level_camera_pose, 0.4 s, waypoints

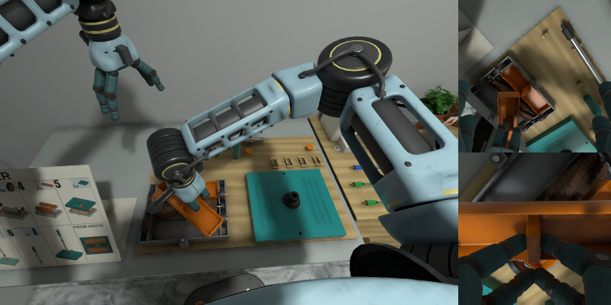R -98 473 221, 0 99 13, -77 -8 64, 6, tips 19 -12 130, 19 10 131, -19 5 130, -19 -6 130. L -227 279 385, 0 100 0, 57 0 82, 112, tips 19 66 131, 19 -66 131, -19 -66 131, -19 66 131. Base. Camera 619, 0 79 61, 100 0 0
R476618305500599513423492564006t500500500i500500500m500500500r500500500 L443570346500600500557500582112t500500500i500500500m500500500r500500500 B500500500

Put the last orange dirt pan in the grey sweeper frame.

R468628296498597524400500493000t500513494i500478489m500481489r500518489
